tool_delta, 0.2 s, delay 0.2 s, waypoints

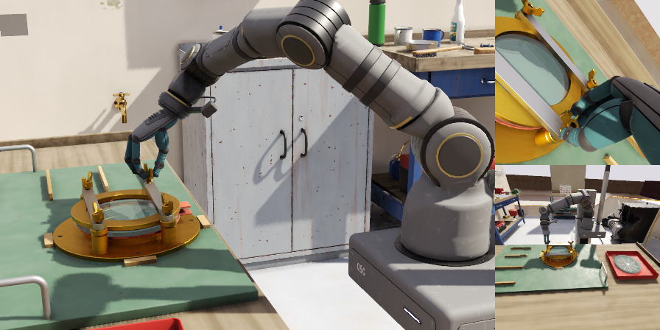R -184 380 1240, -2 100 1, -94 -2 -34, 9, tips 13 29 104, 18 50 105, 3 51 105. Base. Camera 476, 0 29 96, 100 1 0

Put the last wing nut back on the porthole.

R500500505500500507491t501513495i499492497m500495498 B500500500
